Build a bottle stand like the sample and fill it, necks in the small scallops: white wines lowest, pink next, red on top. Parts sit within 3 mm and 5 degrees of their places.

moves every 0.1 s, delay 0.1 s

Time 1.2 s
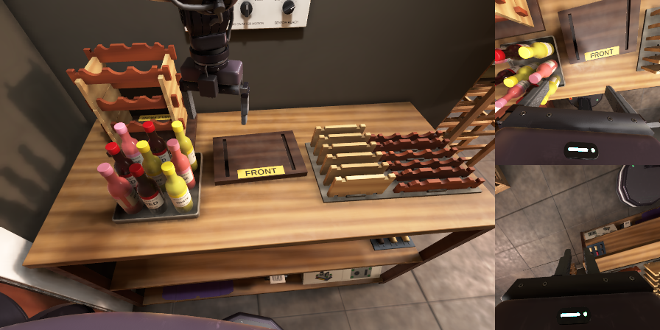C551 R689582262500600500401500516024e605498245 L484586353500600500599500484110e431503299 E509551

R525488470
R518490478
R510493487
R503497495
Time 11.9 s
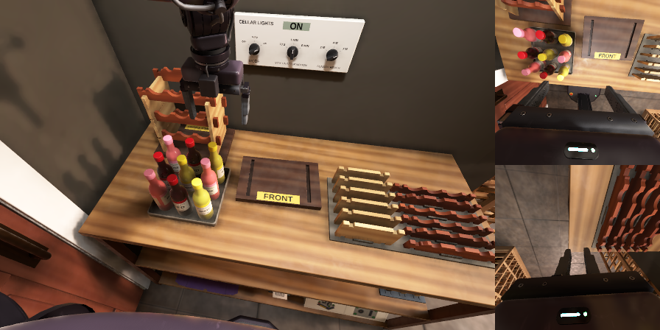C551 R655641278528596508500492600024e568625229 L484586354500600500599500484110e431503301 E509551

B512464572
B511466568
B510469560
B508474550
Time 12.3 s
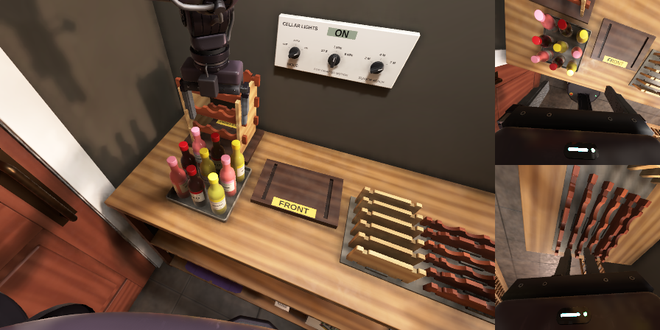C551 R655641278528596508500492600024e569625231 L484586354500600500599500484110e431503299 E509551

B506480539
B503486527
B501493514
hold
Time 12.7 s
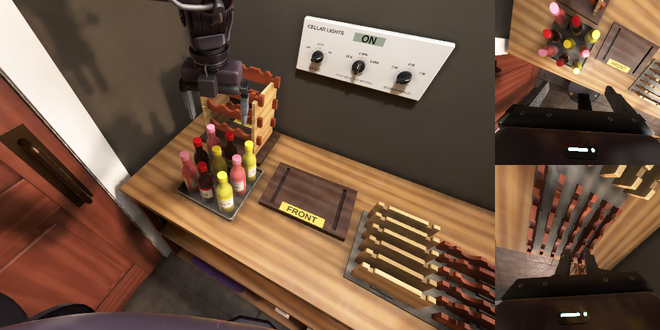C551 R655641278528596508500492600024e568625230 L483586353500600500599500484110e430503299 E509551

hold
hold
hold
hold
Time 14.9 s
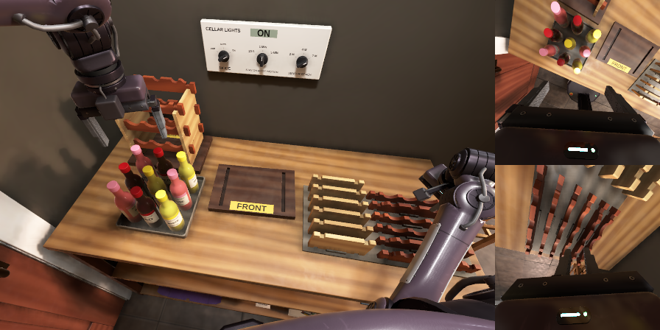C550 R627641331524596518464492593024e565625255 L440586339500600500598500521110e411504269 E488550

R477504514499507499500
R466507522499511499500
R459508527499513499500
R456509528498513498500
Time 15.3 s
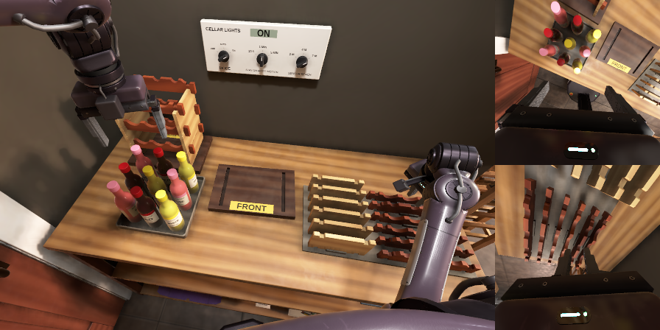C550 R619643337526595514473493596024e570624253 L440586339500600500598500521110e411504270 E488550

R456509528498514498500
R456509528499514499500
R456508528499514499500
R455507528498514499500
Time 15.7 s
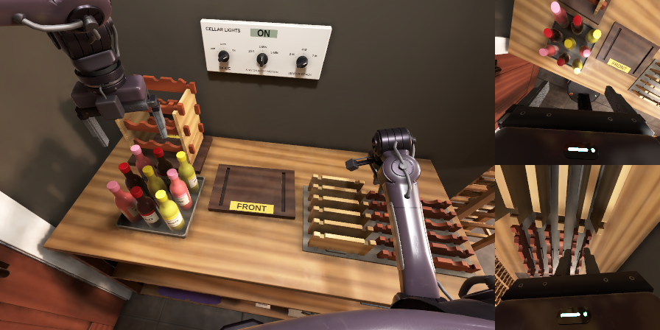C550 R600647350531595505494497600024e579621260 L440586339500600500598500521110e411504269 E488550

R457506527498513498500
R465505521499510499500
R475503514500507499500
R487501506500504500500
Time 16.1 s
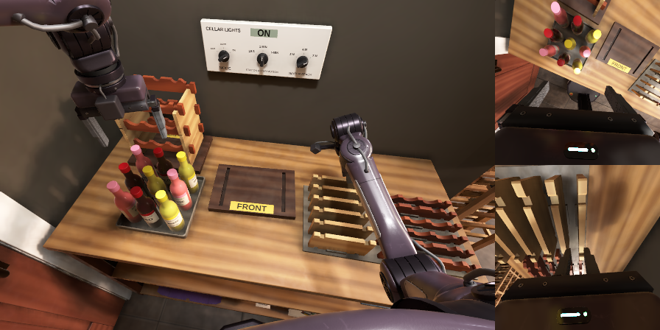C550 R582651361534594496513500599024e577616275 L441586339500600500598500521110e411503269 E488550

R496499501
hold
hold
hold
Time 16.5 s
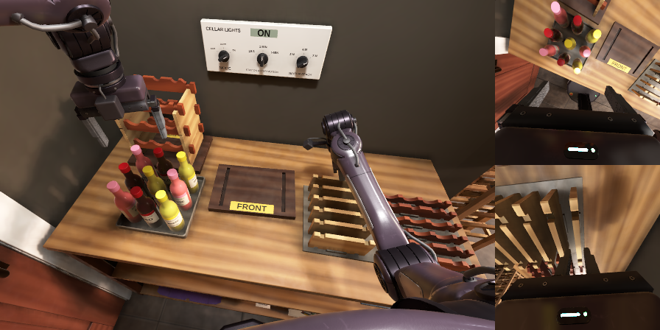C550 R579651364534594494517500599024e576615278 L441586339500600500598500521110e411503269 E488550

hold
hold
hold
R499500498
hold
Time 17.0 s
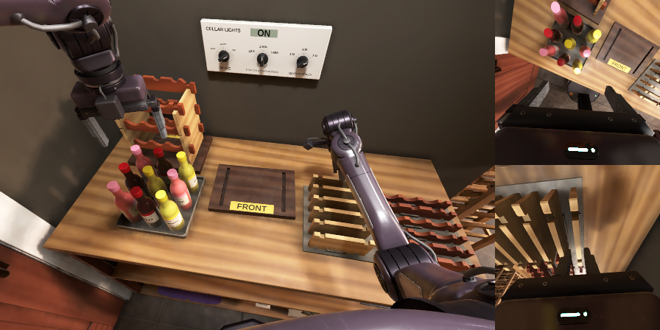C550 R579651364534594494516500599024e576615278 L441586339500600500598500521110e411503269 E488550

hold
hold
R500508499
R500519500
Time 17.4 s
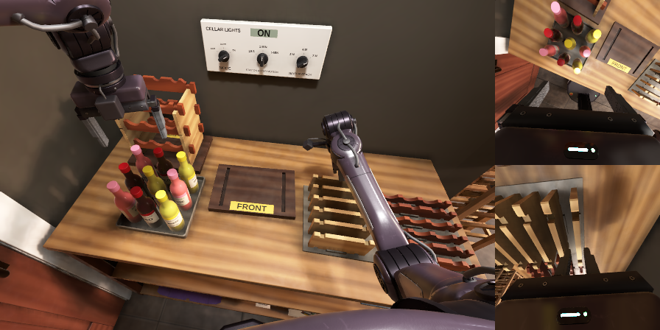C550 R579652364534594494516500599024e575615278 L441586339500600500598500521110e411503269 E488550

R499529500
R499533499
R500529498
R500520499
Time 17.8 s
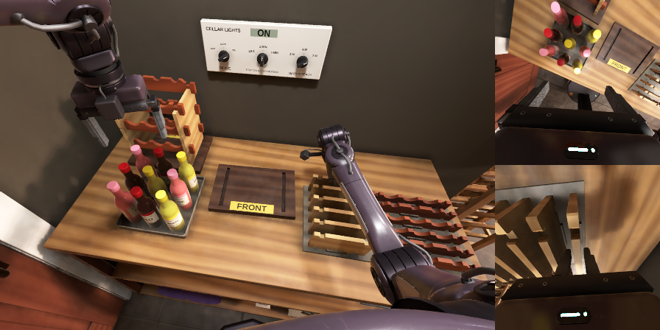C550 R579665364534594494516500599024e574616277 L440586339500600500598500521110e411503269 E488550

R499509499
hold
hold
R500499499500500500476
hold
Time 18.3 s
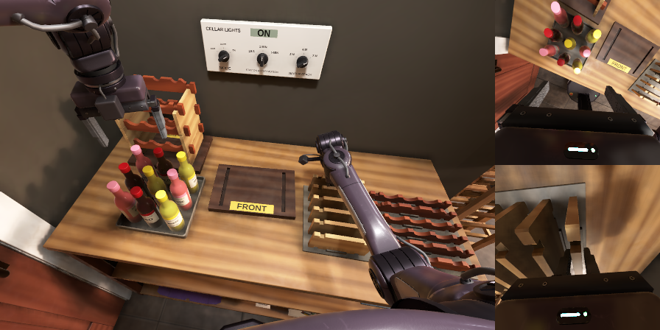C550 R579669364534594494516500599024e573617277 L441586339500600500598500521110e411503269 E488550

hold
hold
hold
hold
hold
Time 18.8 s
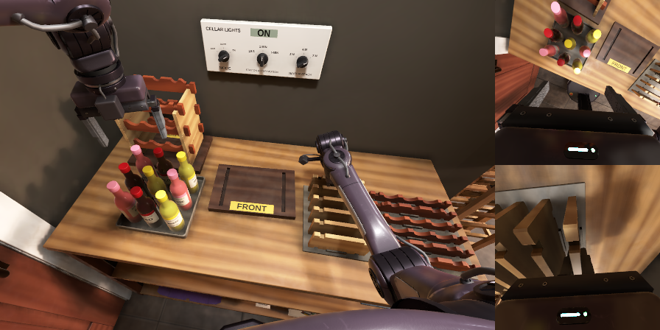C550 R579669364534594494516500599012e573617277 L440586339500600500598500521110e411503269 E488550

hold
R500490498
R499482499
R493483500501497500500
R486487503501493500500
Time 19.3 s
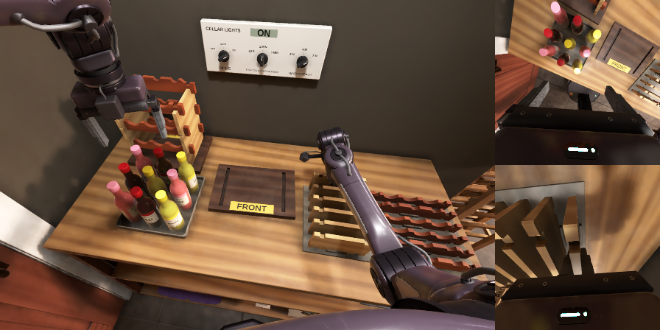C550 R578665364534594495516500599012e574616277 L441586339500600500598500521110e411503269 E488550

R477490506501488500500
R469492509502485500500
R465494509503483500500
R464494508503482500500
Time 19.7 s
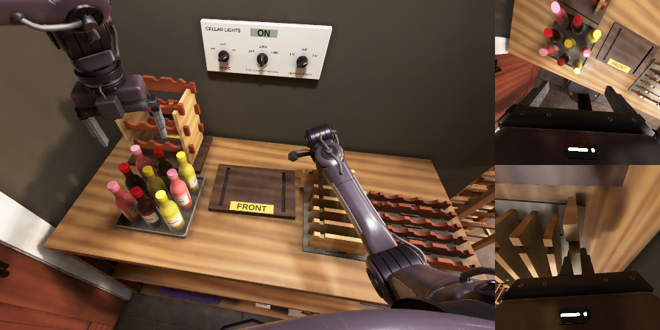C550 R567661367534594503497498600012e572617277 L440586339500600500598500521110e411503269 E488550

R464495505503482500500
R464497504503482501500
R463498502502482501500
R463498502502482501500
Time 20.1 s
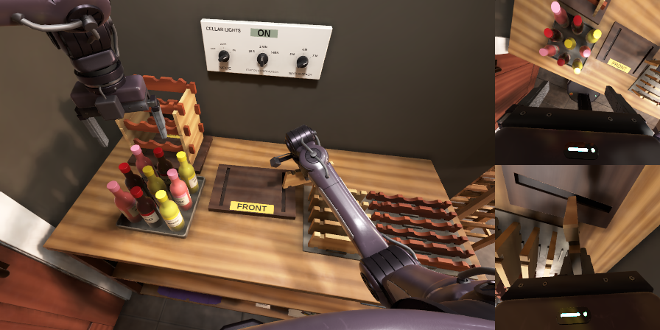C550 R551660370531594516469493595012e570617277 L441586339500600500598500521110e411503269 E488550

R463499501503482501500
R462499500503483502500
R462499500502483502500
R463499500502482502500
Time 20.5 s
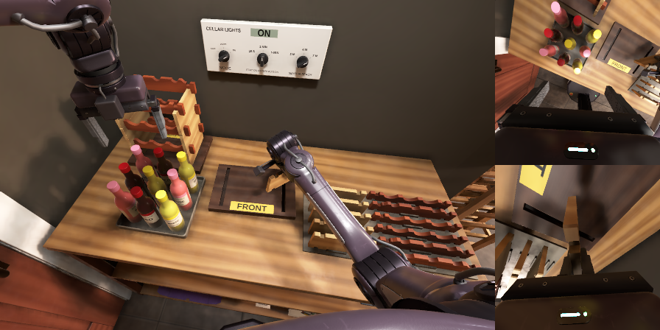C550 R537660371524593526448490585012e566618276 L441586339500600500598500521110e411503269 E488550

R462499500502482502500
R462499499502482502500
R462499499502482502500
R462500499502482502500
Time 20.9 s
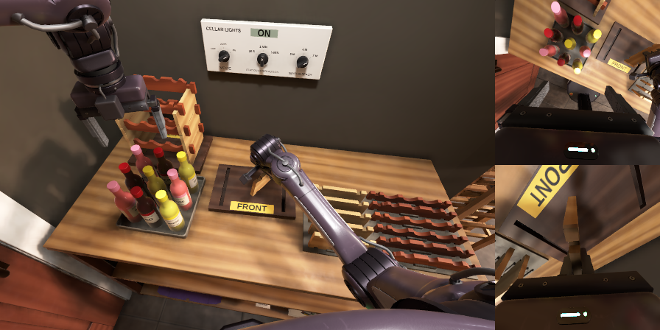C550 R520660371513593534427486567012e561619276 L441586339500600500598500521110e411503269 E488550

R462500499501482502500e487497507
R462500498501482502500
R462500499501482503500
R462501498501482503500
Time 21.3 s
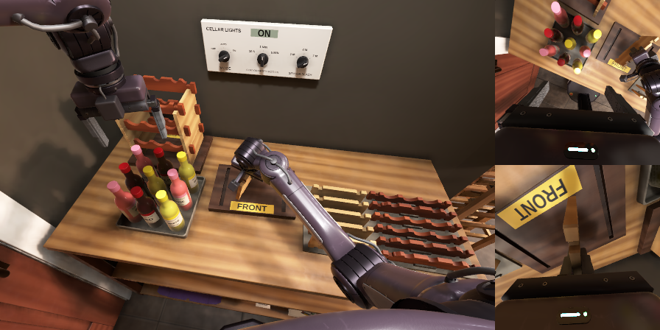C550 R501661371499592538410482541012e556619278 L441586339500600500598500521110e411503269 E488550

R462501498501483503500
R465501498501484503500
R473503497501487502500
R481503498501491501500
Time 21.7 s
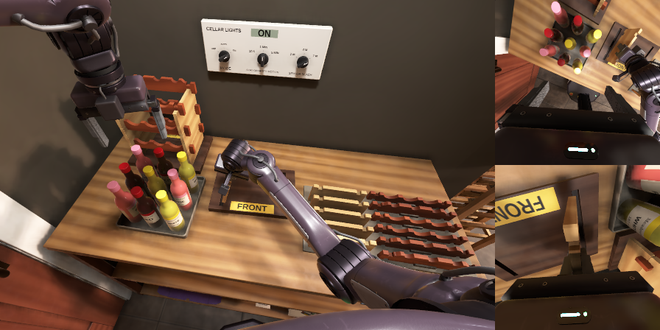C550 R487662371487592537404479519012e550617280 L441586339500600500598500521110e411503269 E488550

R491502499500495501500
hold
hold
hold
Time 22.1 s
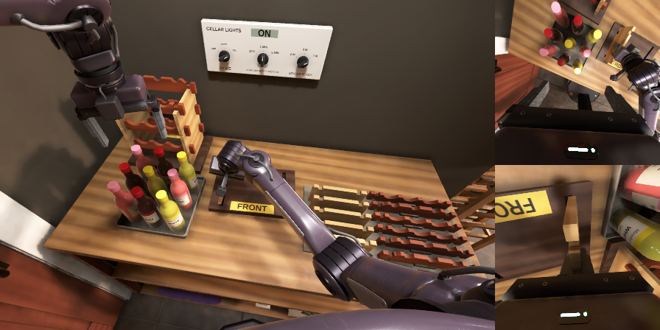C550 R481663371483591536403477511012e547617281 L441586339500600500598500521110e411503269 E488550

hold
hold
hold
R502498499
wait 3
R501503500
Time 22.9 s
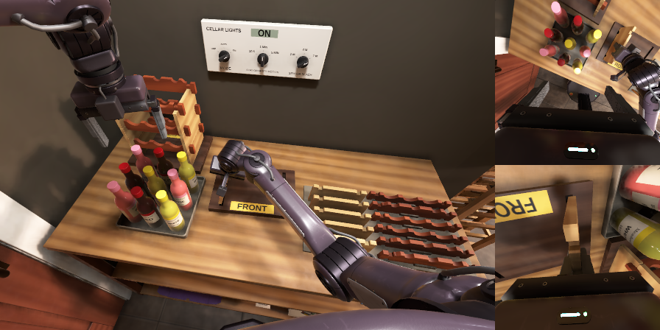C550 R482663371483591536403477511012e548617281 L441586339500600500598500521110e411503269 E488550

R502507500
R502506500
R501504499
R501502499
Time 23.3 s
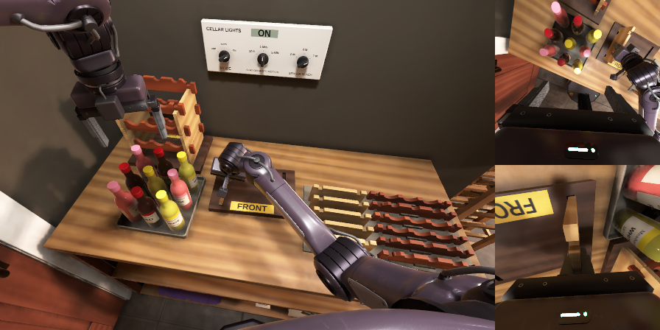C550 R482665371483592536403477511012e548617281 L441586339500600500598500521110e411503269 E488550

R503500499
R504500498
hold
R503501499500500498500
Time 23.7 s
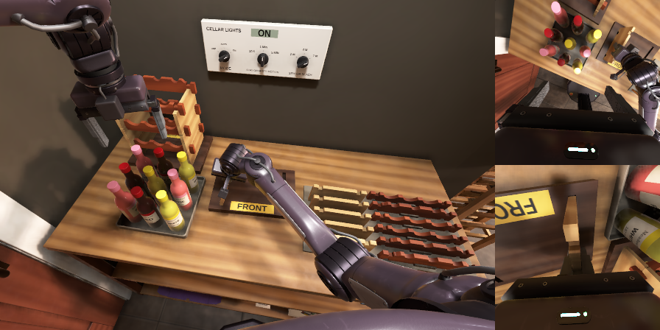C550 R482666371482591537403477511012e549617281 L441586339500600500598500521110e411503269 E488550

R502502499499500496500
R499504499499500491500
R497505499498500486500
R497505500498500486500
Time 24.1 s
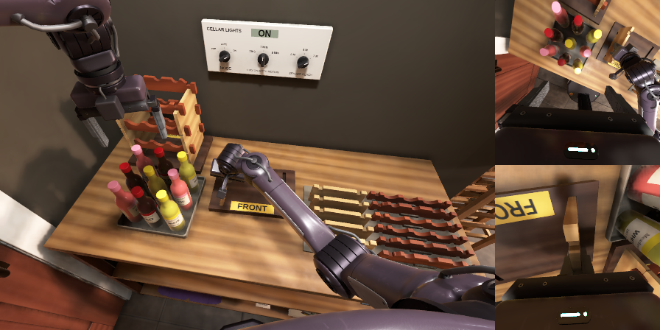C550 R482666371485592536403480511012e548616283 L441586339500600500598500521110e411503269 E488550

R497504500499500489500
R499501499499500494500
hold
R501500498500500500500
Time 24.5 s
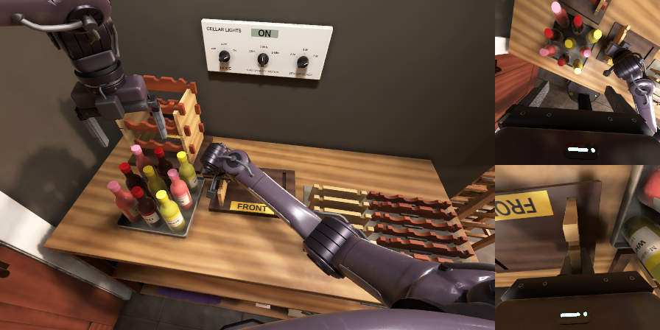C550 R480668371504594534401500511012e543611289 L441586339500600500598500521110e411503269 E488550

hold
hold
R501500499500500500513
hold
hold
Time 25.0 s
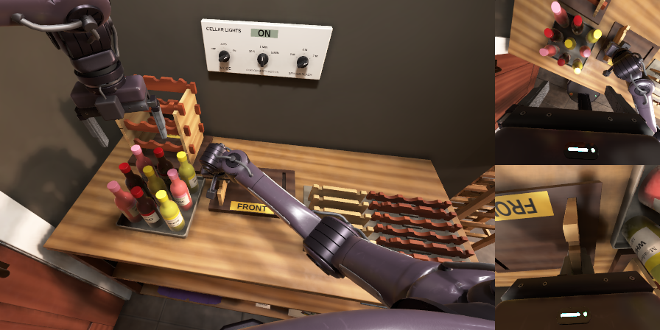C550 R480668371504594534401500511012e543611289 L441586339500600500598500521110e411503269 E488550

hold
hold
R500498499500500500500
R500496499
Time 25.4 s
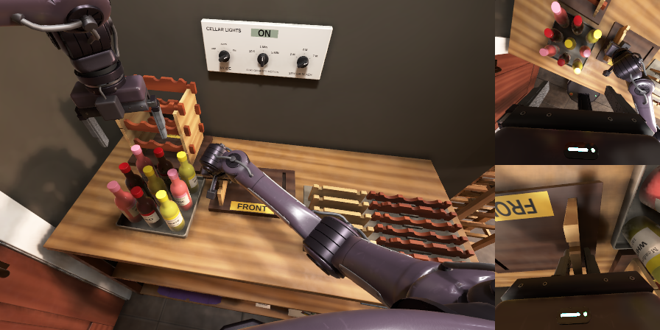C550 R480669371504594534401500511025e543611289 L441586339500600500598500521110e411503269 E488550

R501488499
R501478499
R501469499
R501466499
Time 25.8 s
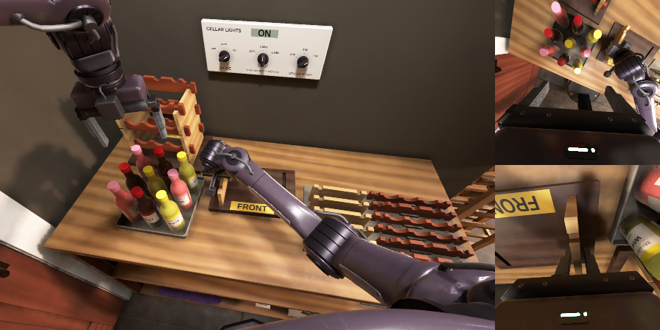C550 R481664371504594534401500511025e543611289 L441586338500600500598500521110e411503269 E488550

R504473500502500500500
R509483502504500501500
R518490506508500502500
R525492509513500503500
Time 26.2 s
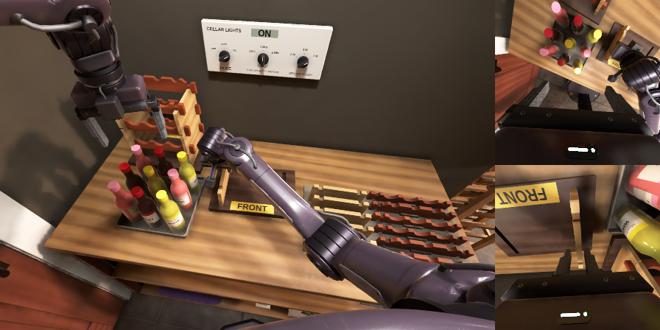C550 R482653372503593537401499511025e544612288 L441586339500600500598500521110e411503269 E488550

R530493509515500503500
R531493510516500503500
R531494510516500503500e549492503
R529495509515500503500e547488504
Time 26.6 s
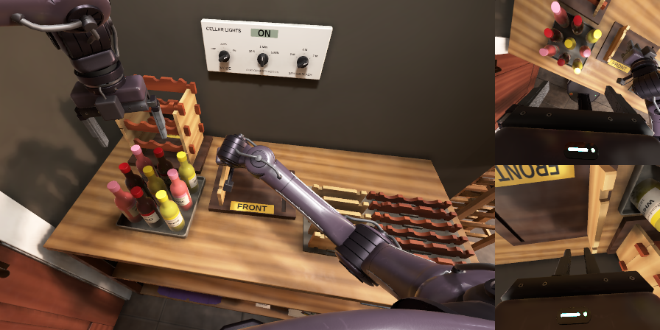C550 R494649376500583556401493510025e562613287 L441586339500600500598500521110e411503269 E488550

R523496507511500503500e535488502
R516497504508500502500
R508498501
hold
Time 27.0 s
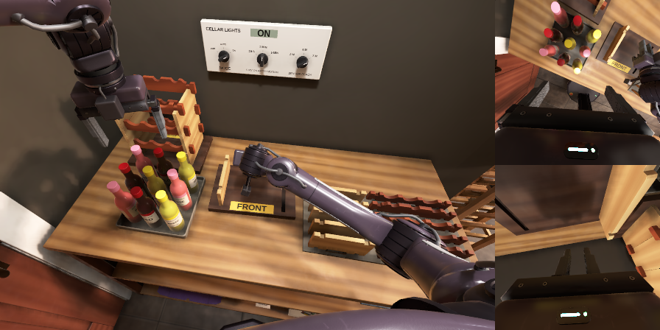C550 R504648380496572570401487508025e579608287 L441586339500600500598500521110e411503269 E488550

hold
hold
hold
hold
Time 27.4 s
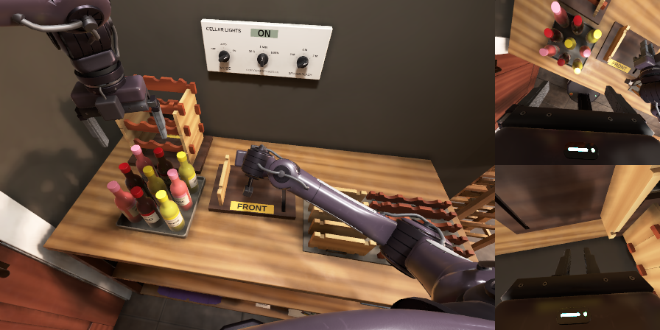C550 R505648380496571570401487508025e580608287 L441586339500600500598500521110e411503269 E488550

R500498499501499500500
R499495501502496499500
R498490502505491497500
R497486502507485494500e516484510
R497484500508479492500e522477513
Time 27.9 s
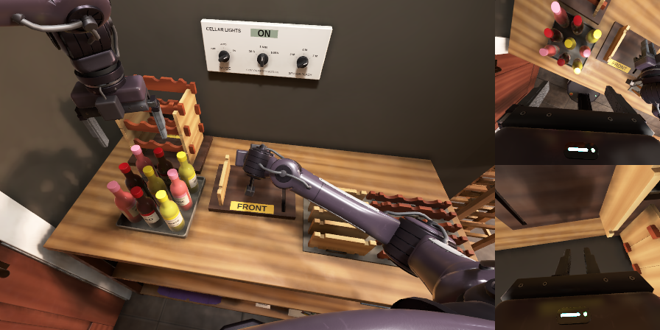C550 R504646380493569572401489501025e582607288 L441586339500600500598500521110e411503269 E488550

R499485496508475490500e527473511
R503489488507472488500e531468508
R509495480504471487500e533464504
R517502474501471487500e532463500
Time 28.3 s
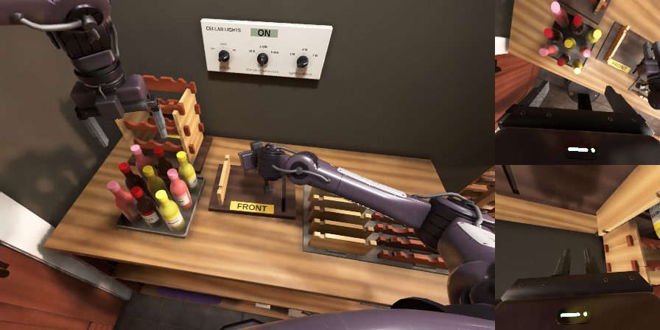C550 R504640379476562574407506465025e594594292 L441586339500600500598500521110e411503269 E488550

R523508469498474487500e531464496
R528511465496477488500e527465493
R529511465494481490500e523470490
R527510469493486492500e518477490
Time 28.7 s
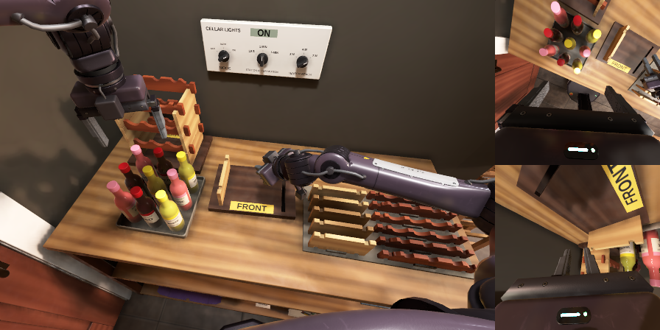C550 R513643366461570561430521431025e608578290 L440586339500600500598500521110e411503269 E488550

R520508475494490494500e512484493
R512504484496494497500e506491496
R505501492
R501500497
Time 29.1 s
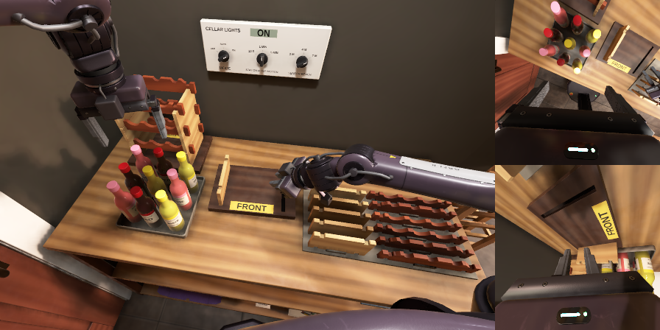C550 R522646356459577548444520419025e615570286 L440586339500600500598500521110e411503269 E488550

hold
hold
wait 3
R498499499
hold
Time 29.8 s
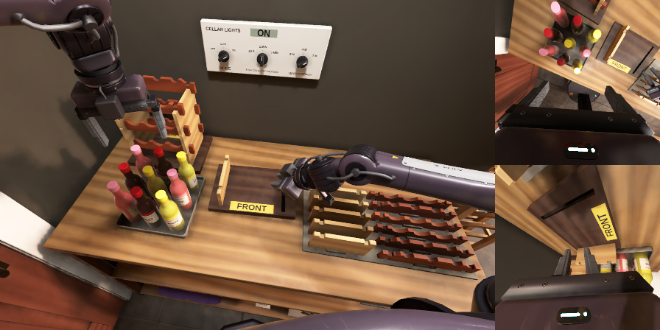C550 R523646355459578547444520419025e615570286 L440586339500600500598500521110e411503269 E488550

hold
hold
R510500498498497497500
R523502498495495494500
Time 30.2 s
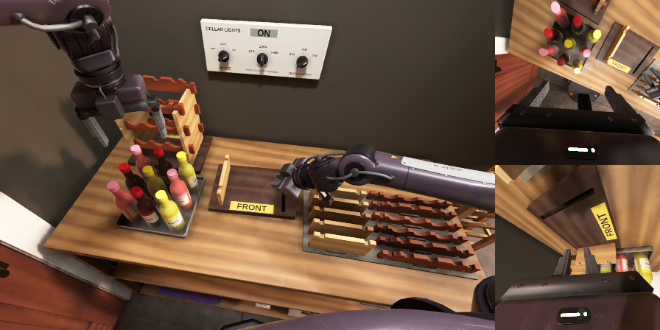C550 R523647355459578547445520419025e615570286 L440586339500600500598500521110e411503269 E488550

R535503499493493492500
R543504499491491490500
R546504498490490490500
R547504498490491489500
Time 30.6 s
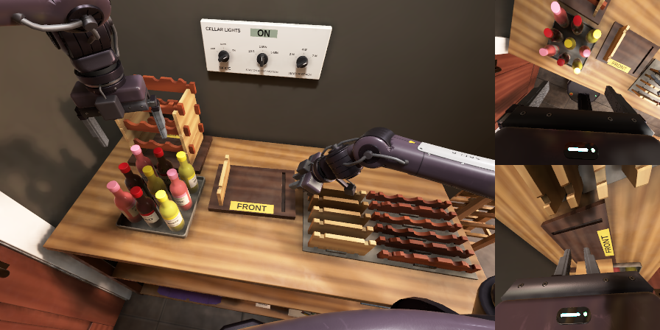C550 R539648355465588532458516411025e617566284 L440586339500600500598500521110e411503269 E488550

R546504498490491489500
R546503498490490489500
R546503498490490489500
R544503498491491490500
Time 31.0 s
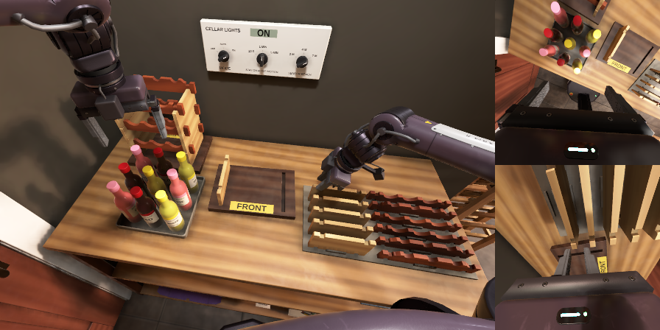C550 R560650354476596514473507404025e617563285 L440586339500600500598500521110e411503269 E488550

R536502499493493491500e492496513
R524501498495495494500e493497511
R512500499497497497500
R503500498499499498500
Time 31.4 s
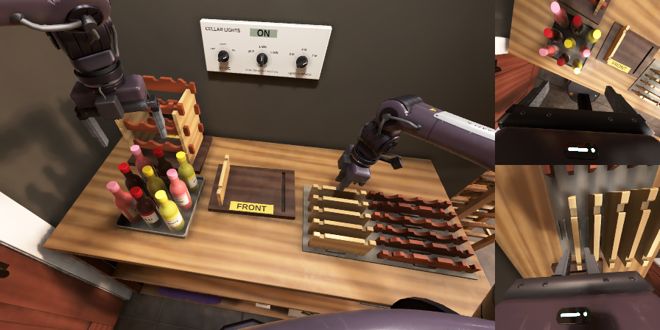C550 R574652354486599502483500401025e615562288 L440586339500600500598500521110e410503269 E488550

hold
hold
hold
R500509499
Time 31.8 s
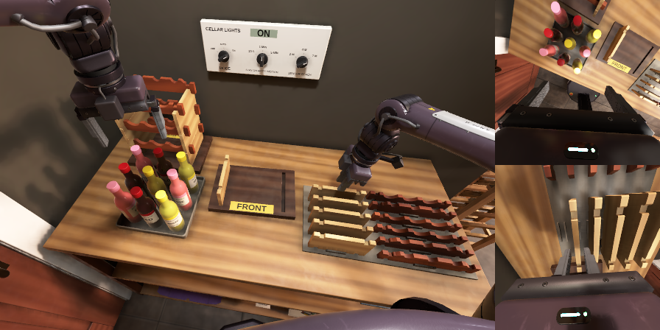C550 R575652354487599502484500401025e615562289 L440586339500600500598500521110e410503269 E488550

R500519499
R500529499
R499534499
R499529499
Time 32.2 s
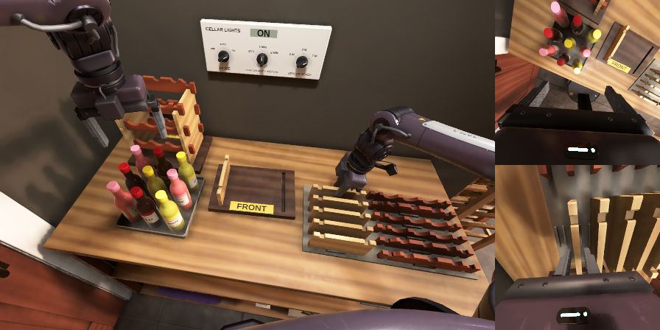C550 R575660354487599502484500401025e613565290 L440586339500600500598500521110e410503269 E488550

R499519498
R500509498
hold
hold
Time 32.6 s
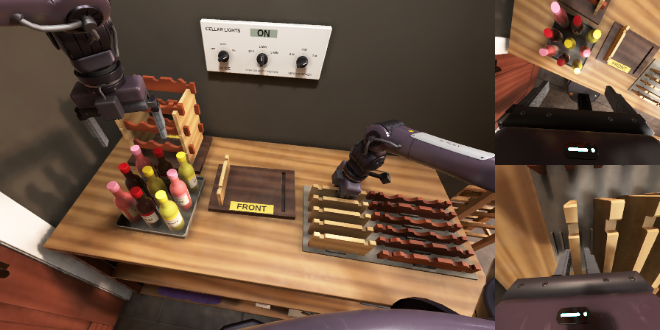C550 R575669354487599502484500401025e611569291 L440586339500600500598500521110e410503269 E488550

R499499499501500500475
hold
hold
hold
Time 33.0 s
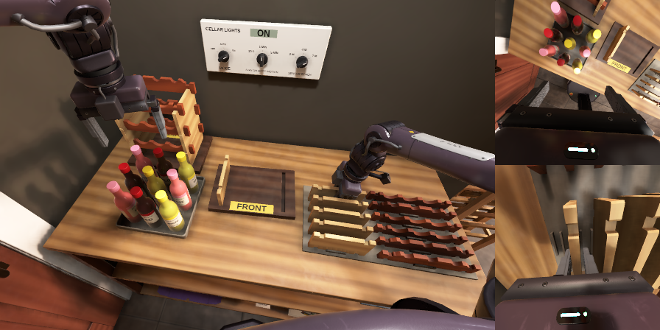C550 R575670354487599503484500401021e611569291 L440586339500600500598500521110e410503269 E488550

hold
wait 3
R499489499
R499482499
R496483499499497500500
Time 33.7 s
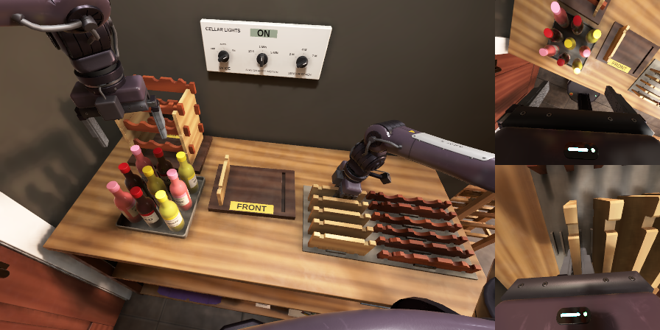C550 R575669354487599503484500401012e612568290 L440586339500600500598500521110e410503269 E488550

R492489500499493500500
R487492502499488500500
R483495503498484500500
R482495504498482499500
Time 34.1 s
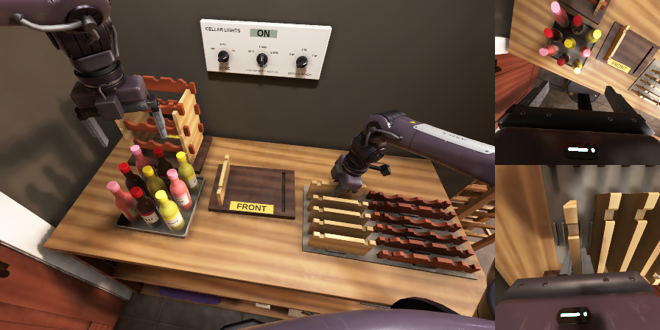C550 R572663355486599501491500400012e610567292 L440586339500600500598500521110e410503269 E488550

R482495503498482499500
R482495502498482500500
R482496501498482500500e479495521
R482497502498483499500e477492521
